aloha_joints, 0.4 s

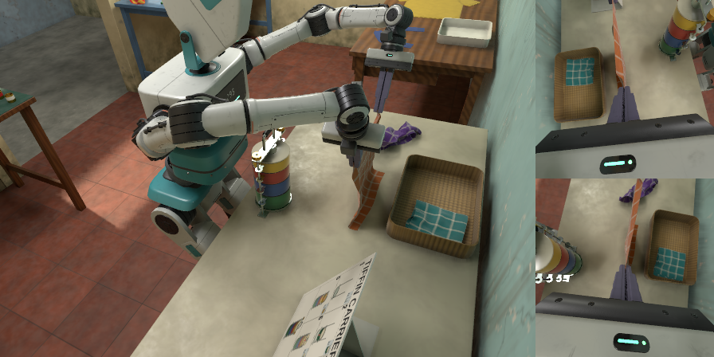R joints 128 26 -125 72 -31 72 -58, 542 -89 246, 1 45 -89, 100 -2 0, 2. L joints 112 40 -98 67 130 -88 -62, 550 177 247, -1 -50 -87, -100 3 -1, 2. Torso joints 285. Base. Camera 661 -837 855, -33 67 -66, 92 39 -6
[1.955, 0.690, -1.703, 1.165, 2.261, -1.542, -1.076, 0.02, 2.240, 0.452, -2.182, 1.253, -0.532, 1.264, -1.018, 0.01, 0.285, 0.000, 0.000, 0.000]

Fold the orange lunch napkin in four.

[1.919, 0.860, -1.708, 1.477, 2.216, -1.421, -0.985, 0.00, 2.257, 0.576, -2.182, 1.553, -0.632, 1.106, -0.907, 0.00, 0.286, 0.000, 0.000, 0.000]
